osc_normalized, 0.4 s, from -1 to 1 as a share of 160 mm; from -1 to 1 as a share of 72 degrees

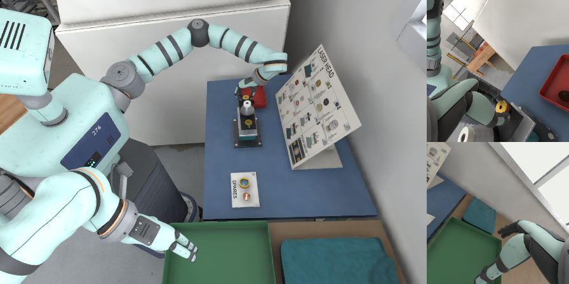R 480 -138 351, 0 0 -100, 100 0 0, 81, tips 13 -10 103, 18 89 104, 3 90 105. L 422 473 157, 0 0 -100, 98 19 0, 21, tips 12 -22 104, 18 -56 105, 3 -56 105. Base. Camera 636 -160 801, -32 48 -82, 91 41 -11

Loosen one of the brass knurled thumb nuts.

[0.000, 0.000, 0.000, 0.000, 0.000, 0.000, -1.00, 0.000, 0.000, 0.000, 0.000, 0.000, 0.000, 0.000, 0.000, 0.000, -0.006, -0.002, 0.001, 0.003, -0.003, 0.660, 0.85, 0.000, 0.000, 0.000, 0.000, 0.000, 0.000, 0.000, 0.000, 0.000, 0.000, 0.000, 0.000]
